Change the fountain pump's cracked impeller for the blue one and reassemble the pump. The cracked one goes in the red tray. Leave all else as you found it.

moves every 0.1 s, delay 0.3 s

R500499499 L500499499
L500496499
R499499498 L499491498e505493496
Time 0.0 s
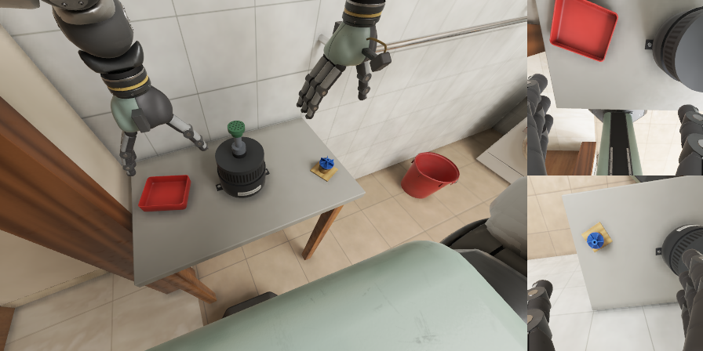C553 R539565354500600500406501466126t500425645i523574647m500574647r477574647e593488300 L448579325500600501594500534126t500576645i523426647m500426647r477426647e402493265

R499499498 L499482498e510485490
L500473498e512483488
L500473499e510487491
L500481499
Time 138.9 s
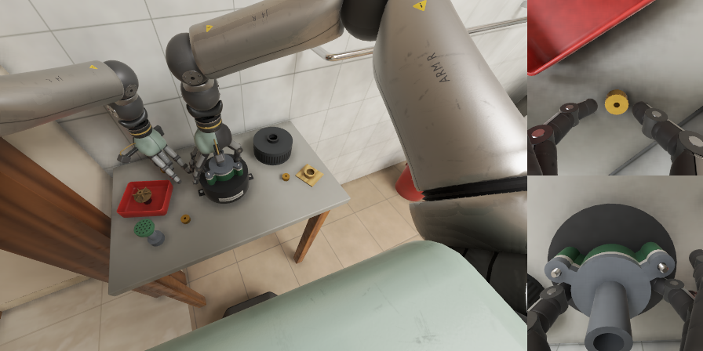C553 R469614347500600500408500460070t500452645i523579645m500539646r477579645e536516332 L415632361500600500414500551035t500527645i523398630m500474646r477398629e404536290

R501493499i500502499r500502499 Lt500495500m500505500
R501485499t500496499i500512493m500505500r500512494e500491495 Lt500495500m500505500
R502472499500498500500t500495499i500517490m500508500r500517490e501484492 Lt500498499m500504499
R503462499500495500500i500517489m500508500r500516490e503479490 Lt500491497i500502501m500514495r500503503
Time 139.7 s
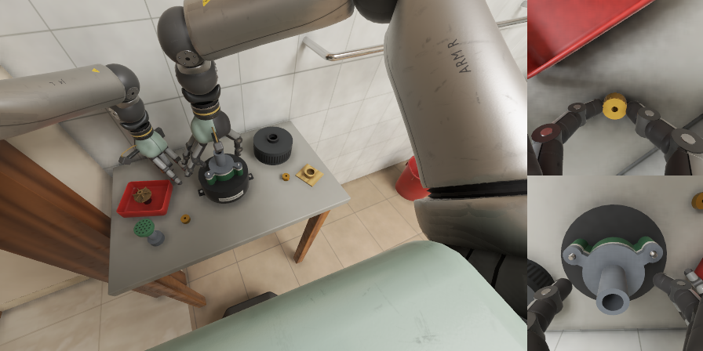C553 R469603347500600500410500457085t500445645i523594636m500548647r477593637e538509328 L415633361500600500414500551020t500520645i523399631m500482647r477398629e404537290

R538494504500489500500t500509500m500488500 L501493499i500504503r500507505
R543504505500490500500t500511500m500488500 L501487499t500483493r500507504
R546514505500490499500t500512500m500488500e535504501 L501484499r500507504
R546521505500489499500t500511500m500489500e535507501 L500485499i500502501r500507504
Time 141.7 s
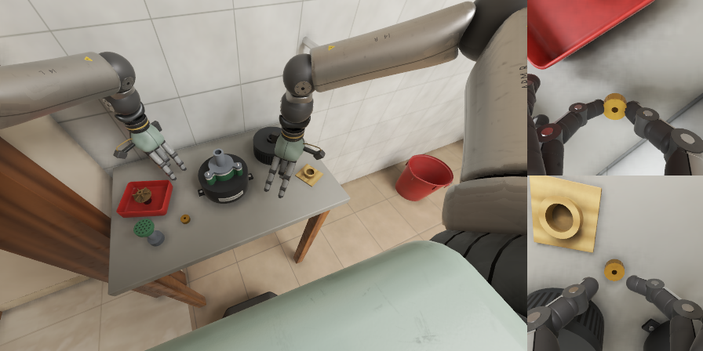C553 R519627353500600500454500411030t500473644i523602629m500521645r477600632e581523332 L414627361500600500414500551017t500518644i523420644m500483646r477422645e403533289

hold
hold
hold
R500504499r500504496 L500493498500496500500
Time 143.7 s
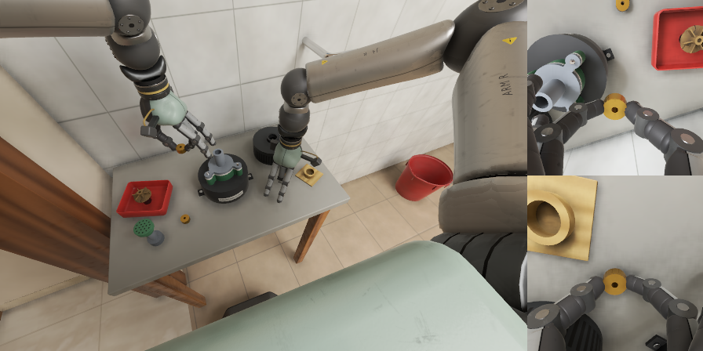C553 R518634353500600500454500411018t500481645i523600632m500517646r477598634e580528334 L448592343500600500400500506017t500518644i523422645m500483646r477422645e409503279

R500485499i500493505e500495498 L515522490500491499500
R499490499 L507520494500493500500
Rr500496502 L503515497500496500500
Ri500497502r500496502 L500508498500498499500
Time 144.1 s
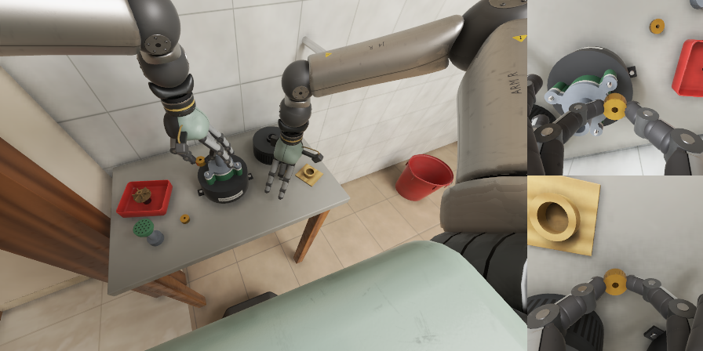C553 R518630353500600500454500411017t500482644i523593637m500517646r477591639e581527333 L460598337500600500400500491017t500518644i523422645m500483646r477422645e411505281

Ri500496502r500496502
Rr500495502
hold
Ri500496502r500495502 L500499499
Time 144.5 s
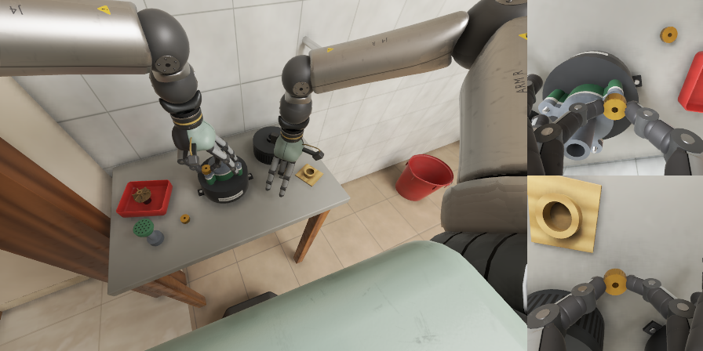C553 R518628353500600500454500411017t500482644i523588640m500517646r477586642e582526332 L461604336501600499401501485017t500518644i523422645m500483646r477422645e411510283

Ri500495502r500496502
L499500499
Ri500496502 L499502499
L499504499
L499505499
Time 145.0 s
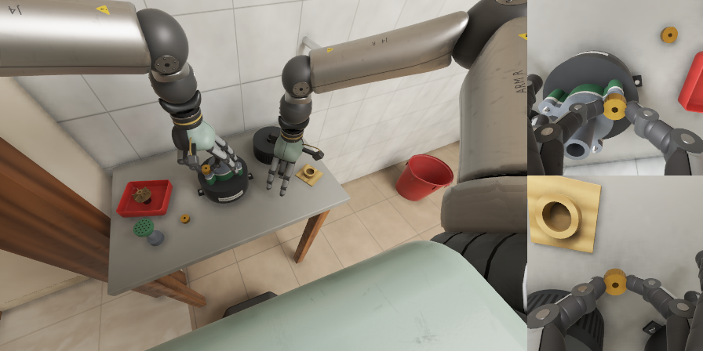C553 R518628353500600500454500411017t500482644i523583643m500517646r477580644e582526333 L461603336501600500401501485017t500518644i523422645m500483646r477422645e411510284

L500504499501512500500
L500502499501533499500e505493499
L500499499501548499500
L500499499501553499500
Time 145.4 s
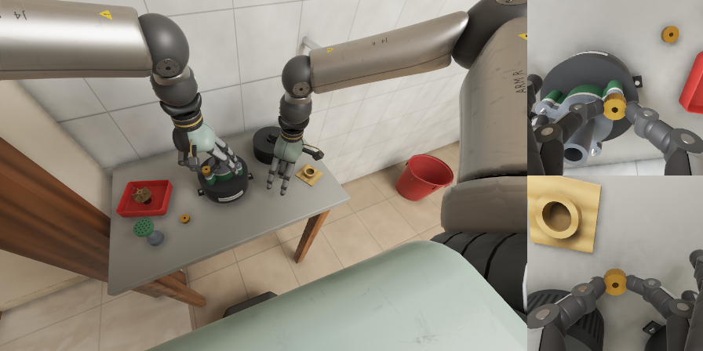C553 R518628353500600500454500411017t500482644i523579645m500517646r477578645e582526333 L461605336501600499401501485017t500518644i523422645m500483646r477422645e410511284

L500499499500542500500
L500497499500521500500
hold
hold
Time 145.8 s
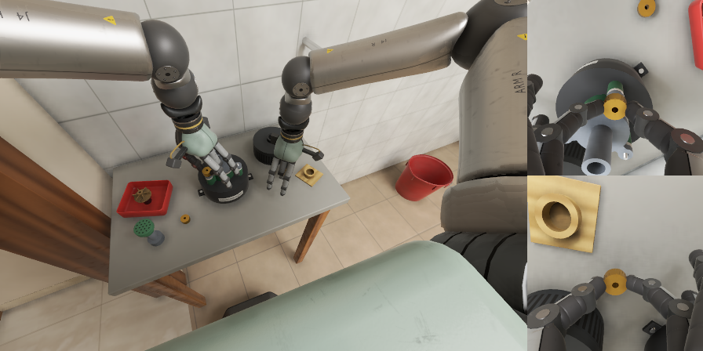C553 R518628353500600500454500411017t500482644i523579645m500517646r477578645e582526333 L461606336501600500411501545017t500518644i523422645m500483646r477422645e412507283

R500493497500492500500 L500498498t500487495m500520492
R500488497500484500500 Lt500496499m500507498
R499485497501481500500 L501499497t500501500m500499500
R499484496500481499500
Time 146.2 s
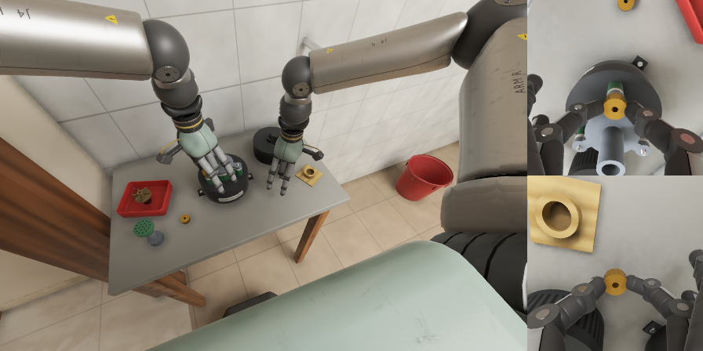C553 R518628353500600500454500411017t500482644i523579645m500517646r477578645e582526332 L461606336501600499421501561017t500518644i523422645m500483646r477422645e414506282

R500483496500481499500 L500499498m500499500
R500483496500481500500 L499499497t500500499m500499500
R500483496500481500500 L495499491t500502499i500497499m500497500r500497499
R500483496500481500500 L491499485501500501500m500497500
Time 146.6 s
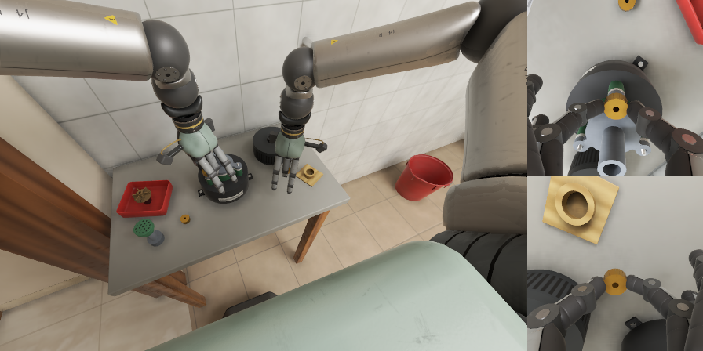C553 R518623352500600500478500402017t500482644i523579645m500517646r477578645e582523331 L462606336501600500421501561021t500521645i523422645m500482646r477422645e413506282

R499483496500481500500e498488495 L497499483e495495494
R499483496500481499500 L508499487t500501500i500493496r500493496
R500483497500481499500 L520499506i500487492m500499500r500489494
R500483497500481500500 L524500527i500484490m500499500r500489493
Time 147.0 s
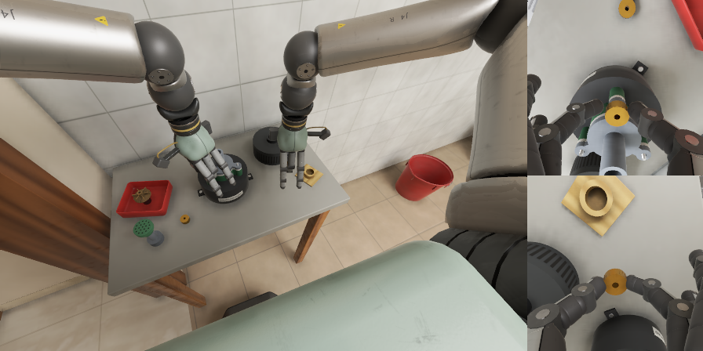C553 R518616351500600500507500400017t500482644i523579645m500517646r477578645e583519329 L460606333500600500421500561025t500522644i523420644m500480646r477420645e410505281

R500484498500481500500 L510500535t500498500i500487492r500490493
R502485498500482500500 L488501525t500492499i500493496r500492494
R500485496500482500500 L471499498i500496497r500492494
R498486495500483500500 L471499471t500498500i500497497r500493495
